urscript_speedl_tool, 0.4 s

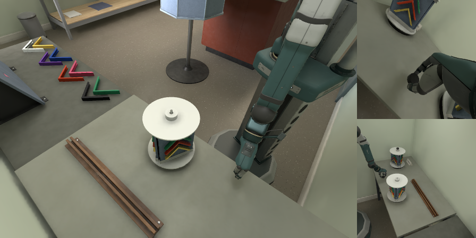R 242 637 310, 0 100 0, -52 0 -86, 16, tips 15 25 124, 15 68 125, 6 45 62. Base. Camera 706, 2 75 66, 100 -3 0

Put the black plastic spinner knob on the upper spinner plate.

speedl(in_tool([-0.058, 0.007, -0.086, 0.00, 0.00, 0.13]), a=5)
rq_move(252)
set_thumb([0.000, 0.000, 0.000])
set_index([0.000, 0.000, 0.000])
set_middle([0.000, 0.000, 0.000])
set_base([0.000, 0.000, 0.000])
